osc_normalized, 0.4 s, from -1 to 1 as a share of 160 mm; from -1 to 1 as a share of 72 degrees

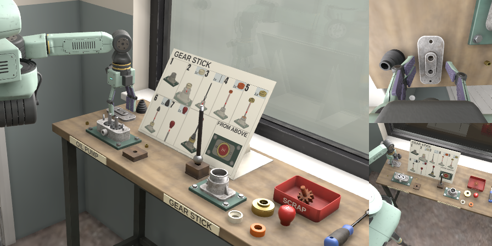R 673 252 26, 0 0 -100, -99 -13 0, 71. Base. Camera -100 -1219 700, 53 75 -40, 82 -56 5

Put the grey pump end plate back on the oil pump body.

[-0.003, 0.000, -0.039, 0.000, 0.000, 0.000, -0.18, 0.000, 0.000, 0.000]
